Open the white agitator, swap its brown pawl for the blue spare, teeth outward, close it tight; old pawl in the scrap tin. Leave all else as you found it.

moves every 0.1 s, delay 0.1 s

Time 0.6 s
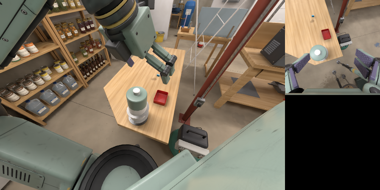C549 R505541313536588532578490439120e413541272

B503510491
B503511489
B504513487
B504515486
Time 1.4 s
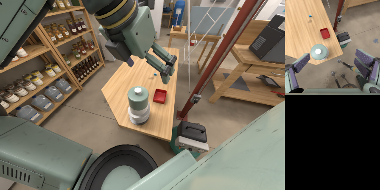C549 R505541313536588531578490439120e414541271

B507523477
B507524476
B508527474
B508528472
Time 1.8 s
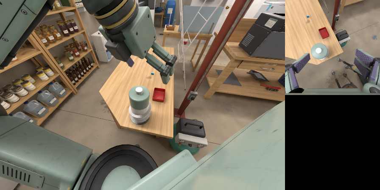C549 R505541313536588531578490439120e414541271

B509529471
B509531470
B510532469
B510534467
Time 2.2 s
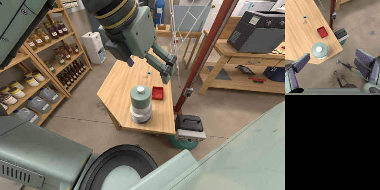C549 R505541313536588531578490439120e414541271

B510535465
B511536464
B511537464
B512538463
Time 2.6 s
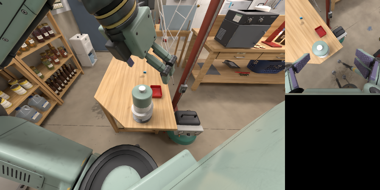C549 R505541313536588532578490439120e414541271

B512539462
B512540460
B513542459
B513541460
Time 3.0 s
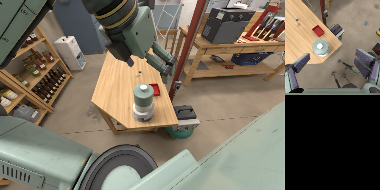C549 R505541313536588531578490439120e414541271

B513542458
B513544456
B514545456
B514544458
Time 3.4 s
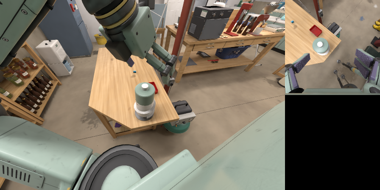C549 R505541313536588531578490439120e414541271

B514544456
B513544456
B514545455
B514545456
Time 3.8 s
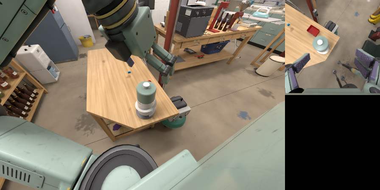C549 R505541313536588531578490439120e414541271

B514546454
B514547454
B515546455
B515546455
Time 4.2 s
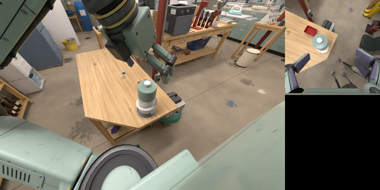C549 R505541313536588532578490439120e414541271

B514546455
B514546455
B514545455
B514544456
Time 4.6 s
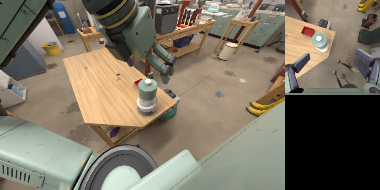C549 R505541313536588532578490439120e414541271

B514544457
B513543458
B513543457
B513542458
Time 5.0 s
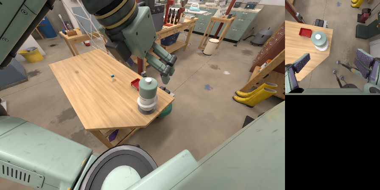C549 R505541313536588532578490439120e413541272

B513542459
B513541460
B512540461
B512539461
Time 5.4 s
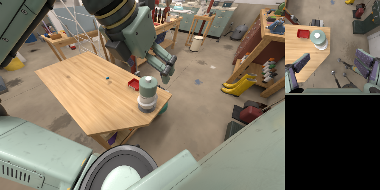C549 R505541313536588532578490439120e414541271

B511538462
B511537463
B511537464
B511535466
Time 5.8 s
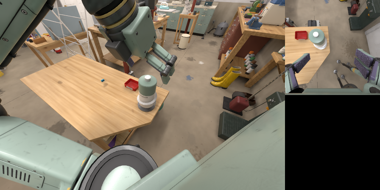C549 R505541313536588532578490439120e414541271

B510534467
B509532468
B509530470
B509530471
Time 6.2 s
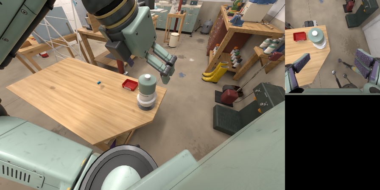C549 R505541313536588532578490439120e414541271

B508528473
B508527474
B507525476
B507523477
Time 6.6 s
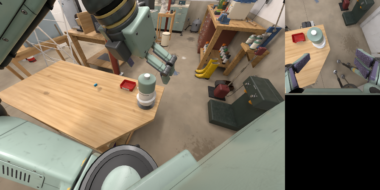C549 R505541313536588532578490439120e414541271

B506522478
B506520480
B505518482
B505517484
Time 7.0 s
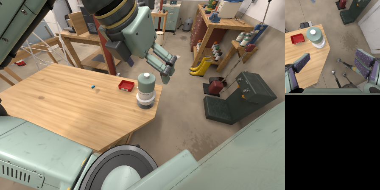C549 R505541313536588531578490439120e413541272

B504515486
B504513488
B503511489
B502509490
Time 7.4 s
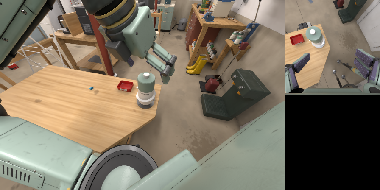C549 R505541313536588532578490439120e413541272

B502507492
B502506495
B501504497
hold
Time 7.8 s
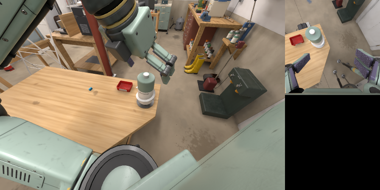C549 R505541313536588531578490439120e413541272

hold
hold
hold
R500501501
R499505508502500499500
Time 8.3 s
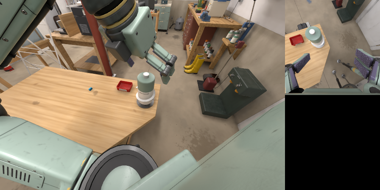C549 R505541313536588531578490439120e413541272

R498511518504500498500
R497519530507499497500
R496525541510498497500
R495529547512498496500
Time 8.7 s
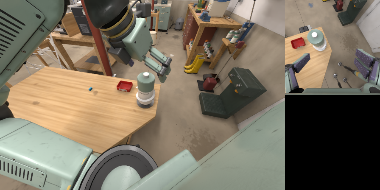C549 R504546320538585537578492439120e411547273

R495531550513499495500
R495530548513499495500
R496527544512498496500
R497520533509498497500e498527505
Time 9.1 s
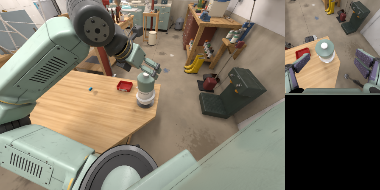C549 R502559341542575551579497439120e408562275

R498513521506499498500
R498506510
hold
hold
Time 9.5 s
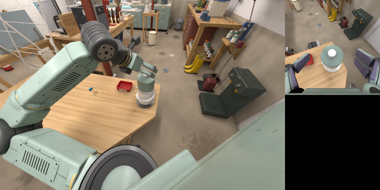C549 R501566351544568558580500440120e407570277

hold
hold
R501510502
R503521504
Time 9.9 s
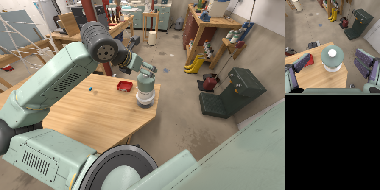C549 R501566351544568559580500440120e407570277

R505532507
R505537509
R507538510
R508533511
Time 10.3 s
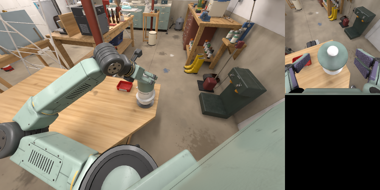C549 R503580355544568559580500440120e407577277

R508526510
R506518508
R503510505
R501503501
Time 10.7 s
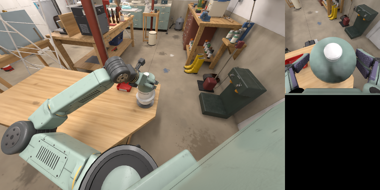C549 R506590359544568559580500440120e408583280

hold
hold
R500500500500500500460
R500500500500500500460
R500500500500500500460
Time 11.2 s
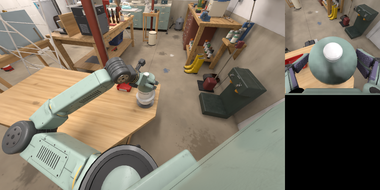C549 R506591359544568559580500440120e408583280

R500500500500500500460
R500500500500500500460
R500500500500500500460
R499500501501500500490
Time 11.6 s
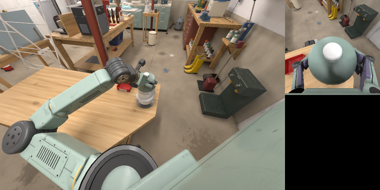C549 R506591359544568559580500440099e408583280

R499500501501500500490
R499500501500500500490
hold
hold
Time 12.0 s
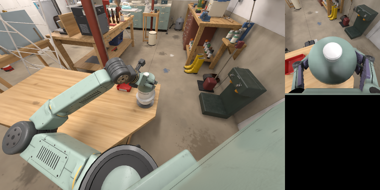C549 R506591359544568559580500440099e408584280

hold
R499496501
R499492501
R499487501
R499486500
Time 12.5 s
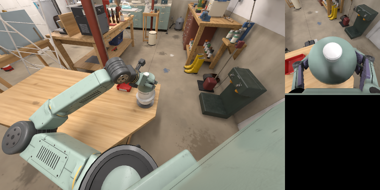C549 R506590359544568559580500440099e408583279

R501494500
R501498500
R500499500
hold
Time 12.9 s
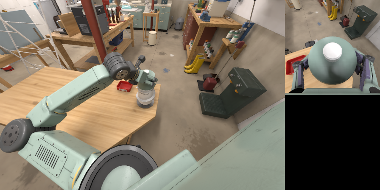C549 R506586359544568559580500440099e408581281

R500498500
R500491500
R500481500
R500471499
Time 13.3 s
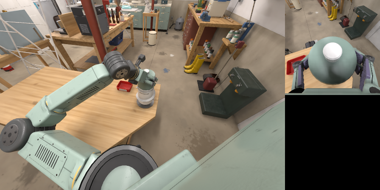C549 R506585359544568559580500440099e408580281

R496466499500499500500e503481505
R479472499497493501500e499482495
R461483499494487502500
R447495498493482502500
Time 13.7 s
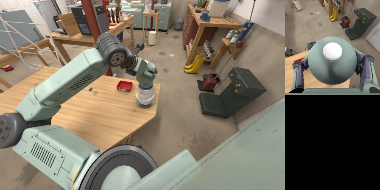C549 R503572358541569559583499444099e408572281

R443507497494479502500
R444519497495478503500
R447527497495478503500
R451532497497478502500
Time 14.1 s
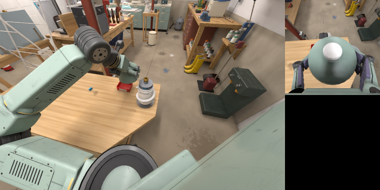C549 R479575357521576562596498471099e404569267

R451535497498478502500
R452534498500478503500
R452535497501478503500e498513476
R453535497502479502500e498519477
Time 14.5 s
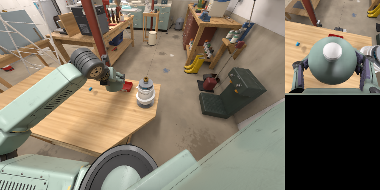C549 R457589356497578563600500504099e402572254

R453534497503479502500
R452535497505478502500
R452535497506479503500
R455536497507481503500
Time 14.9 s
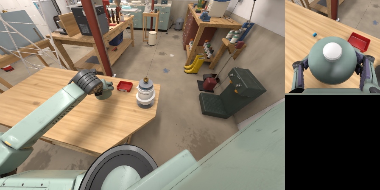C549 R436605355475575562594502535099e402582244

R461536498507483502500
R477535499505490501500
R491532500
R499523500
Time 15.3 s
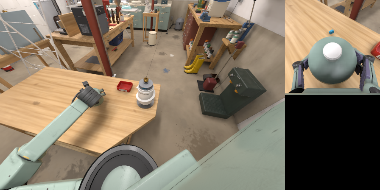C549 R420621354459568561583500556099e404593238

R501515500500500500500
R501506500
hold
hold
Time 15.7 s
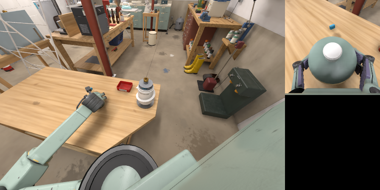C549 R420628354458568561582500557099e405598236

R500500500500500500522
hold
hold
hold
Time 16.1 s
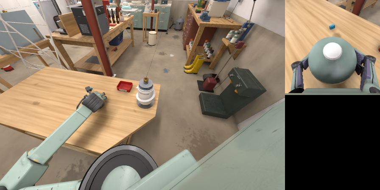C549 R420628354458568561582500557104e405598237

hold
hold
R500495500
R500485500
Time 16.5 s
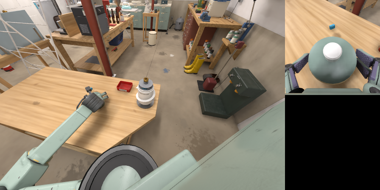C549 R420628354458568561582500557120e405598237

R500472500
R500459500
R505454500496504503460e493464509
R512455501490512508460
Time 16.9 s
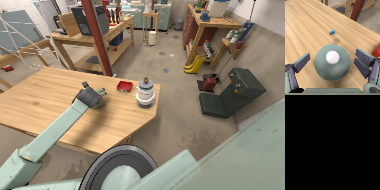C549 R420617354458568561582500557120e404592238

R519465502485519513460
R523477502481524516460
R526487501479527517460
R527488501479530517460
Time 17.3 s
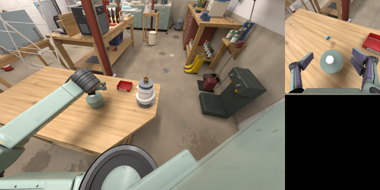C549 R427601354461573556592525531102e402571245

R527488501480531516460
R526488501481531515460
R527487501481532515465
R527487501481532514500
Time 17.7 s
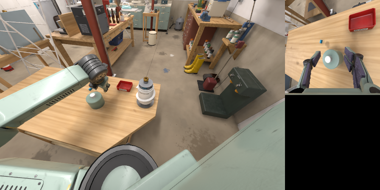C549 R439595355466580549584549478065e405556253

R527488501481533513500
R526488502482534512500e508486523
R527488502483534512500e508488524
R527488501483535511500e509489524
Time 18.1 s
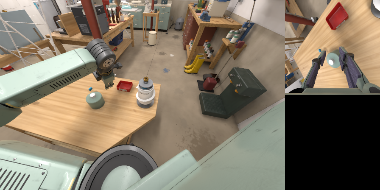C549 R451590355472587541550550429040e409547262

R527488501484535510500
R527487501485536509500
R527487501485536508500
R526488501485537507500
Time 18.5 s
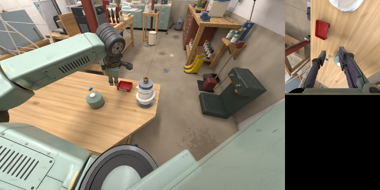C549 R463584356478592533497533406040e413542273

R526488501486537506500
R527488501487537506500
R528489502488538505500
R528492502489538504500
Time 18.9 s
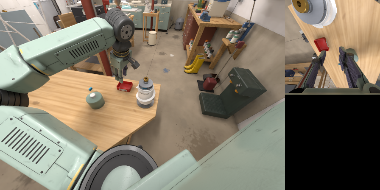C549 R476578356485596522438508422040e419540287

R528495501489539502500
R529497501489539502500
R529499501490539501500
R530500501491539500500e516506525
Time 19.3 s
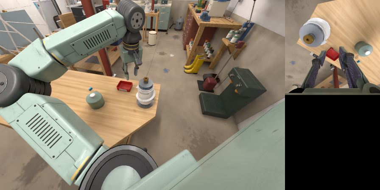C549 R487576357490599514408496462040e424543296

R529501501492538499500e516499519
R529501501492538498500e516502520
R525501501494533498500
R518501501496524498500
